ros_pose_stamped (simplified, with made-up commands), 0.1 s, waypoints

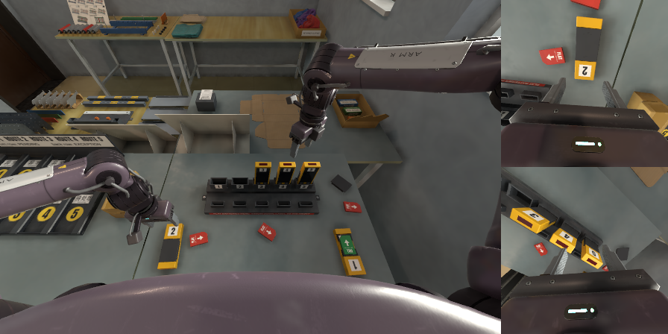R 543 -171 1089, -1 0 -100, 65 -76 0, 68. L 324 289 967, -1 0 -100, -5 100 0, 71. Base. Head 0 54. Camera 129 4 1554, 58 0 -81, 0 -100 0
right_pose: {position: {x: 0.5435, y: -0.1712, z: 1.0885}, orientation: {x: -0.938, y: -0.347, z: 0.003, w: 0.001}}
right_gripper: {position: 0.0676}
left_pose: {position: {x: 0.3239, y: 0.2888, z: 0.9669}, orientation: {x: 0.026, y: -1.000, z: 0.000, w: 0.005}}
left_gripper: {position: 0.0710}
base: {forward: 0.0000, left: 0.0000, turn_left: 0.000}
head: {pan: 0.000, tilt: 0.943}

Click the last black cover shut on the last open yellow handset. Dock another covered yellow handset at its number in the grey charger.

right_pose: {position: {x: 0.5435, y: -0.1772, z: 1.0925}, orientation: {x: -0.939, y: -0.343, z: 0.004, w: 0.001}}
right_gripper: {position: 0.0736}
left_pose: {position: {x: 0.3259, y: 0.2868, z: 0.9629}, orientation: {x: 0.022, y: -1.000, z: 0.000, w: 0.004}}
left_gripper: {position: 0.0740}
base: {forward: 0.0000, left: -0.0002, turn_left: 0.000}
head: {pan: -0.012, tilt: 0.945}
